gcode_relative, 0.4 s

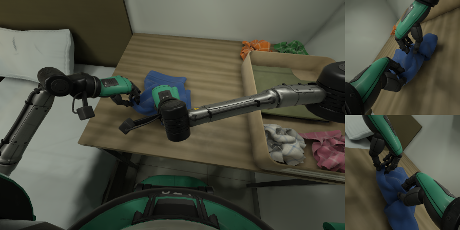R 396 56 854, 24 5 -97, 93 28 24, 0, tips 19 43 123, 19 60 126, 4 56 125, -13 51 122, -27 52 110. L 407 163 851, 8 -10 -99, -61 78 -13, 2, tips 16 -44 121, 22 -61 126, 5 -61 126, -12 -53 122, -27 -54 109. Base. Head 2 52. Camera 137 3 1253, 49 3 -87, 4 -100 -1

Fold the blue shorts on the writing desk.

T1 G91 G1 X-1.1 Y22.8 Z-18.0 A0.8 B0.3 C0.4 S0.2
T2 G91 G1 X-2.1 Y23.1 Z-17.1 A0.0 B0.0 C0.0 S0.0
